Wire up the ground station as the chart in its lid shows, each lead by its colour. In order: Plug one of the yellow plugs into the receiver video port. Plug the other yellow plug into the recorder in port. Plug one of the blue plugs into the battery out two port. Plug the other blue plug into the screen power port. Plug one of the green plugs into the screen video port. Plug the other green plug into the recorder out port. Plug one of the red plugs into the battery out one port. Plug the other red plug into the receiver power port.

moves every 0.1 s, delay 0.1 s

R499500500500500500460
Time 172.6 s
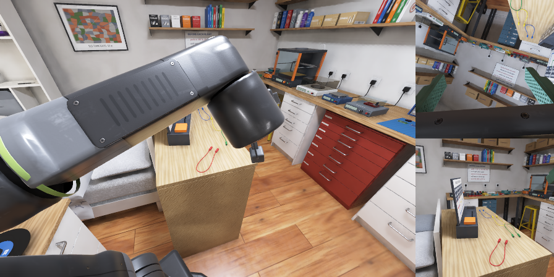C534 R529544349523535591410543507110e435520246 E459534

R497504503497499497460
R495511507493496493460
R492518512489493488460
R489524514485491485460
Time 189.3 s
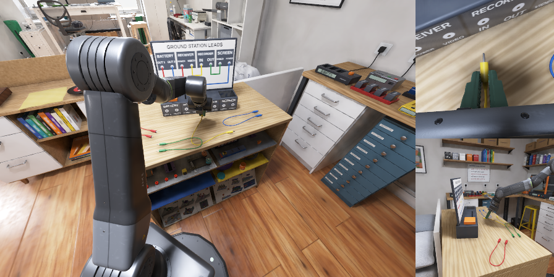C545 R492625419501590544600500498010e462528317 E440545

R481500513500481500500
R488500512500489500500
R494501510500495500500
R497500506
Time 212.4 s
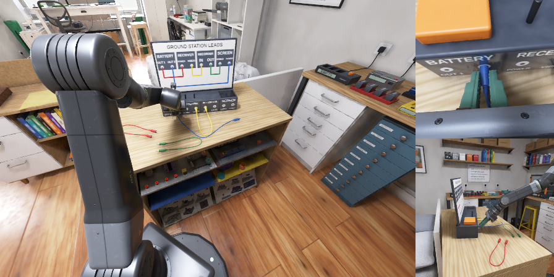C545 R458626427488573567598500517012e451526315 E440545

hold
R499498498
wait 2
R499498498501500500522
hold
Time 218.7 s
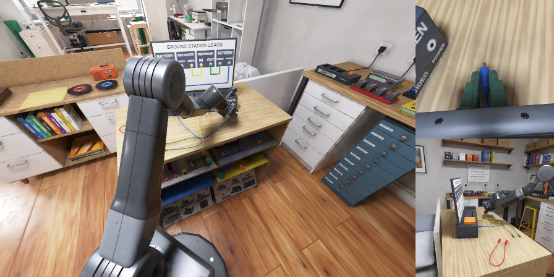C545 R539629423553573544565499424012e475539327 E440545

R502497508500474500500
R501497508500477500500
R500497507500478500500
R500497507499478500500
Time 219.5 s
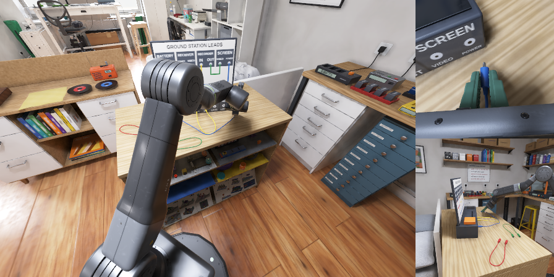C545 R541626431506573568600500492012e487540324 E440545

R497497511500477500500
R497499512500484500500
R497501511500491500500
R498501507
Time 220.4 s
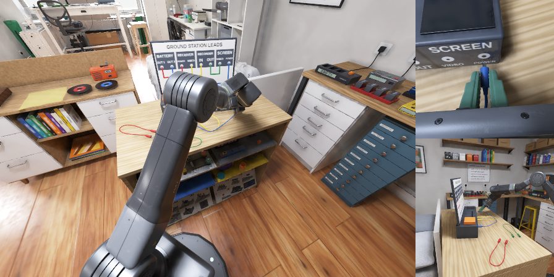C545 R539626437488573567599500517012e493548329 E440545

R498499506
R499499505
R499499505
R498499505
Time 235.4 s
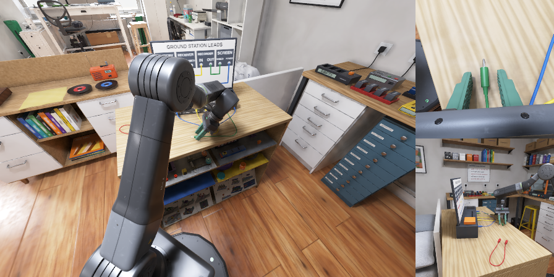C545 R488635385441580493489500599034e480536323 E440545

hold
hold
R499500499500500500466
hold
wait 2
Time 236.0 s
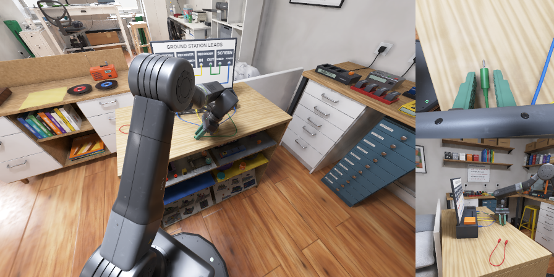C545 R487635385441580493489500599013e480536323 E440545

hold
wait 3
R505491502500504500500
R509484506500509500500
R513483512500515500500
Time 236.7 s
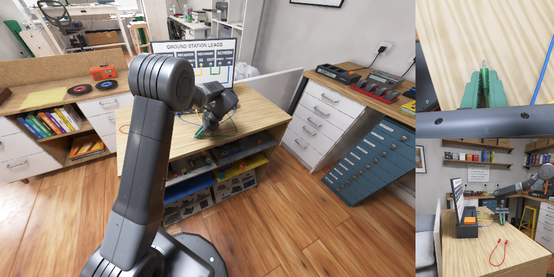C545 R489632386440580496493500600011e481535321 E440545

R514487519500521500500
R515490525501526500500
R514492527501528500500
R515494528500529500500
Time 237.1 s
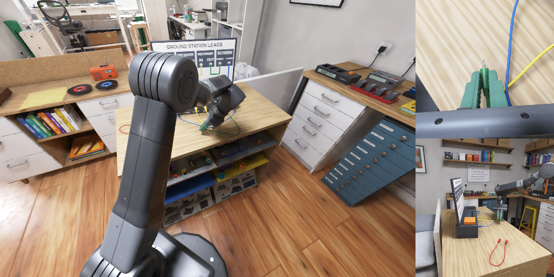C545 R495627395442580515526500597011e482534318 E440545

R516495528500529500500
R516496528501529500500
R515496528501529500500
R515497528500529499500
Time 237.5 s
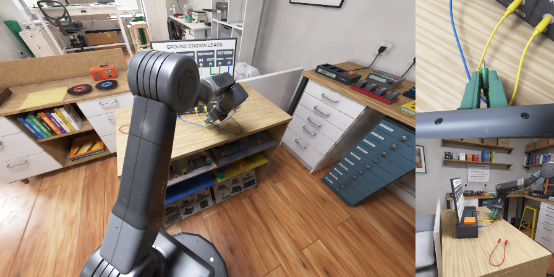C545 R502625408454580539564500577011e482533317 E440545

R516498528500529499500
R516499528500529499500
R515501527500528499500
R512502527501525499500
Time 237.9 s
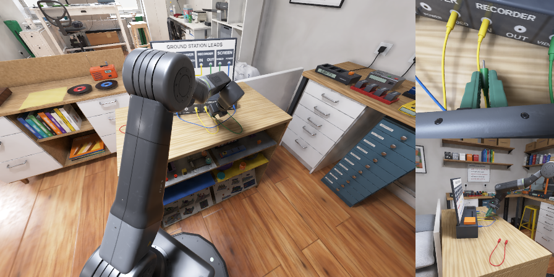C545 R509625420474580554591501542011e479533319 E440545

R508502525501520499500
R504502521500513500500
R500501515500506500500
R499501507
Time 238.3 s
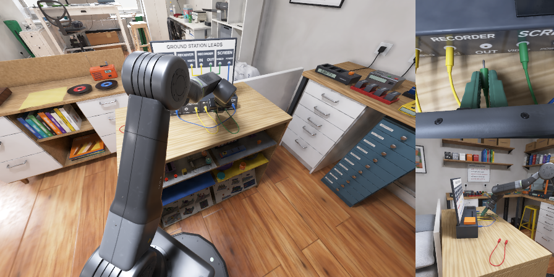C545 R513626430489580559598501518011e477537324 E440545

hold
hold
hold
hold
R499499501
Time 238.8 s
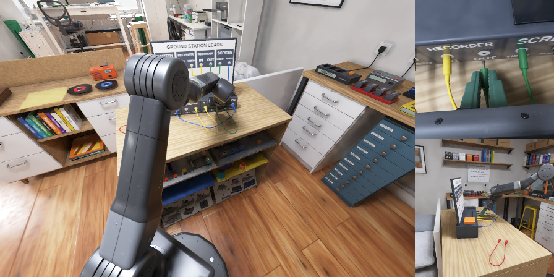C545 R513626431489580559598500518011e477537324 E440545

R499499503
R499499505
R499499505
R499499505
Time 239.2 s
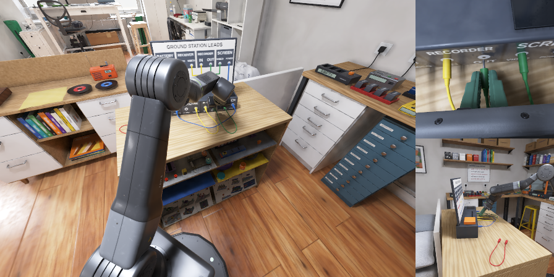C545 R512626433489580559598500518011e477538325 E440545

R498499505
R498500505
R497499506
R497499506
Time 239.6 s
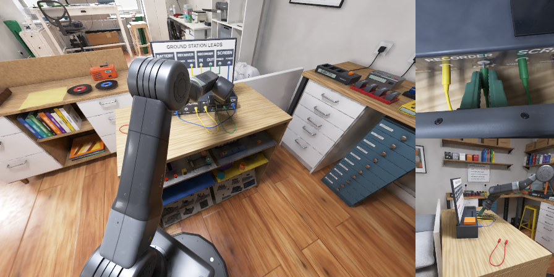C545 R512626436489580558598500518011e477539327 E440545

R497499507
R497499507
R497499509
R497499510
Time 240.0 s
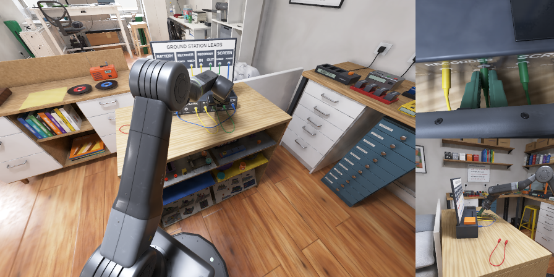C545 R512626438489581558598500518011e477540329 E440545

hold
hold
R498499502
R499499499
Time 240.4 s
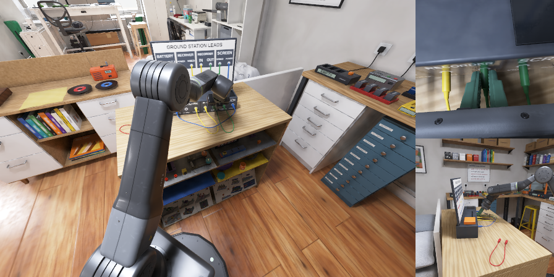C545 R512626438489581558598500518011e477541329 E440545

R499499498
hold
hold
R498499499500500500523
hold
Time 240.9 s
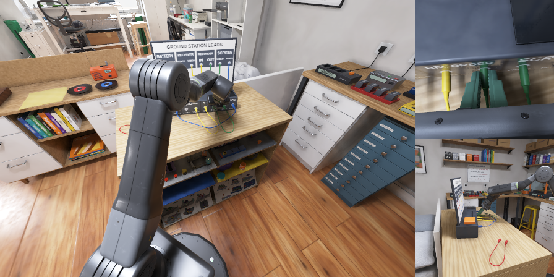C545 R512626437490580559599500517011e477540328 E440545

hold
hold
hold
R500499499
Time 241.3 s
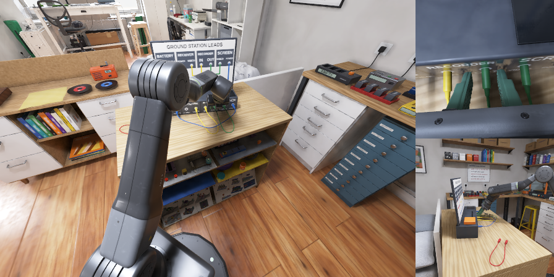C545 R512626437490580559598500517034e477540328 E440545

R500494497500501500500
R501486492500503500500
R496480488500507500500
R487480485500513500500
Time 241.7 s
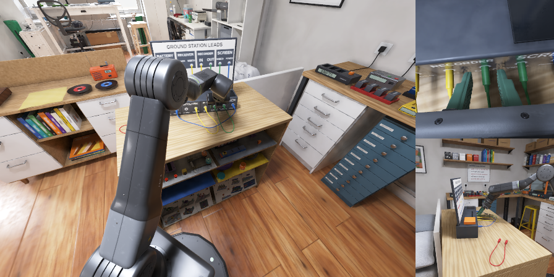C545 R512622435492580559599500514034e476538326 E440545

R476487485500518500500
R467495485500523499500
R462500486500525499500
R461501486500524500500
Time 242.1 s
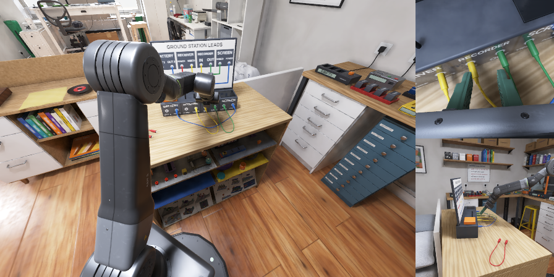C545 R499618428512580558598499480034e463528317 E440545

R462502486501524500500
R462502485501525500500
R460501485501526500500
R459501484500527500500
